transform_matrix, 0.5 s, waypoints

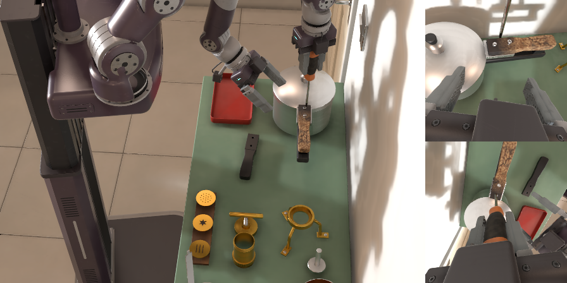R 517 -50 308, 0 0 -100, -97 -26 0, 30. L 434 -11 177, 66 -35 -67, -47 -88 -1, 94. Base. Camera 185 -1315 1534, 4 65 -76, 100 -9 -2
right matrix: 0.260 -0.966 0.000 0.517 -0.966 -0.260 -0.003 -0.050 0.003 0.001 -1.000 0.308; gripper: 0.030
left matrix: 0.590 -0.471 0.656 0.434 -0.320 -0.882 -0.345 -0.011 0.741 -0.006 -0.671 0.177; gripper: 0.094
base: 0.000 0.000 0.000

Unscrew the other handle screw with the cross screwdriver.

right matrix: -0.672 -0.740 -0.004 0.518 -0.740 0.672 -0.001 -0.044 0.003 0.002 -1.000 0.308; gripper: 0.021
